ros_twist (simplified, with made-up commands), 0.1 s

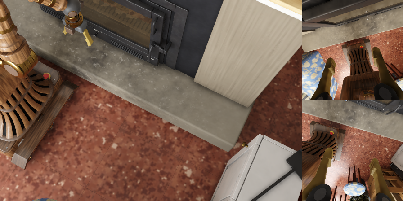R 271 -332 753, -1 0 -100, 0 -100 0, 100. L 431 -4 789, 0 0 -100, 0 -100 0, 100. Camera -331 -918 2137, 33 13 -93, 46 -89 5

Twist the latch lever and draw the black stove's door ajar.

right_twist: {linear: {x: 0.000, y: 0.000, z: 0.000}, angular: {x: 0.00, y: 0.00, z: 0.00}}
right_gripper: {position: 0.100}
left_twist: {linear: {x: 0.000, y: 0.000, z: 0.000}, angular: {x: 0.00, y: 0.00, z: 0.00}}
left_gripper: {position: 0.100}
